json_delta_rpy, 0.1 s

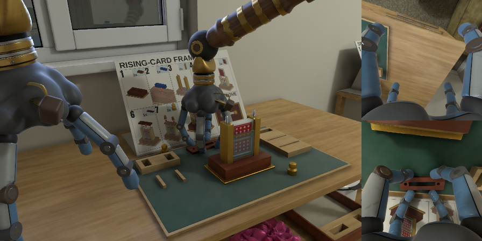R 760 -278 776, 0 0 -100, 71 71 0, 59, tips 0 -39 179, 39 0 179, 0 39 179, -40 0 179. L 546 143 906, 1 -10 -100, -83 56 -7, 195, tips 0 110 179, 110 0 179, 0 -110 179, -110 0 179. Base. Camera 154 155 1127, 81 -47 -35, -52 -85 -5

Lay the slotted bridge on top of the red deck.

{"right": {"grip": 0.26, "thumb": {"thumb_x": 0.0, "thumb_y": -1.2, "thumb_z": -0.6}, "middle": {"middle_x": -0.1, "middle_y": 1.5, "middle_z": -0.7}}}
